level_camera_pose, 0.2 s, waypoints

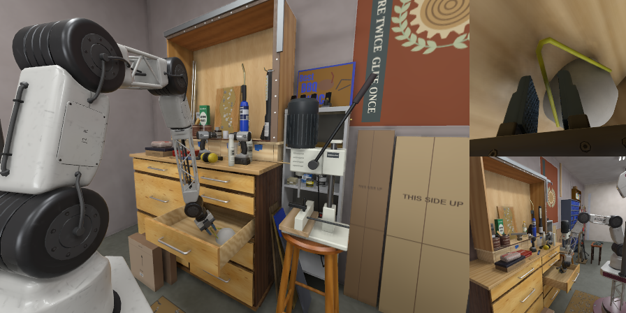R -131 561 1000, 44 86 25, 76 -51 40, 24. Camera 1103, 0 14 99, 100 0 0
R467640500544586525576449540024

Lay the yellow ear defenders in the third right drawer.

R464632498
